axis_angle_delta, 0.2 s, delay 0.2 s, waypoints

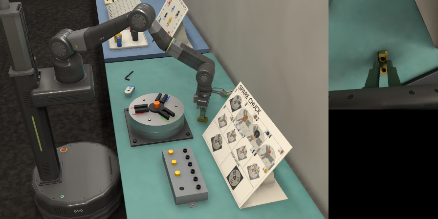R 663 -362 31, 0 0 -100, -44 -90 -1, 14. Base. Camera 220 -1663 1051, 16 80 -59, 98 -20 0

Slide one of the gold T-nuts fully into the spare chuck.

position: -0.9 -0.6 5.5; rotation: -0.34 0.53 0.78 0.7; gripper: 0.0
base: 0.0 0.1 0.0
